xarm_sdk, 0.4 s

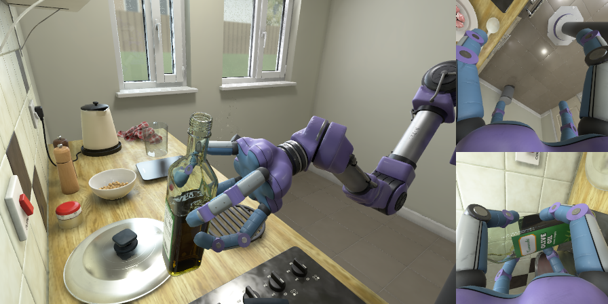R 862 -278 258, 95 -11 -28, -16 61 -78, 73, tips 0 -46 177, 42 -9 176, -6 47 177, -45 13 176. L 329 363 449, 0 0 -100, 0 -100 0, 195, tips 0 110 179, 110 0 179, 0 -110 179, -110 0 179. Camera 996 22 494, -51 -76 -39, -84 54 4
right.set_servo_cartesian([861.5, -277.8, 258.3, -109.6, 34.3, -108.0])
right.set_gripper_position(319)
right.move_thumb(0.0, -45.7, 176.6)
right.move_index(41.7, -9.2, 175.7)
right.move_middle(-5.8, 47.2, 176.8)
right.move_ring(-45.4, 12.6, 176.0)
left.set_servo_cartesian([328.9, 363.4, 448.5, 179.9, 0.0, 0.0])
left.set_gripper_position(850)
left.move_thumb(0.0, 109.8, 178.8)
left.move_index(109.9, 0.0, 178.8)
left.move_middle(0.0, -109.9, 178.8)
left.move_ring(-109.9, 0.0, 178.8)

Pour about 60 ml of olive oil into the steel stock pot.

right.set_servo_cartesian([858.3, -281.6, 260.1, -113.7, 41.3, -110.6])
right.set_gripper_position(254)
right.move_thumb(0.0, -17.3, 163.7)
right.move_index(2.5, 1.1, 155.6)
right.move_middle(0.1, 2.9, 154.8)
right.move_ring(-3.3, -0.3, 155.4)
left.set_servo_cartesian([328.5, 363.4, 448.6, 180.0, 0.0, 0.0])
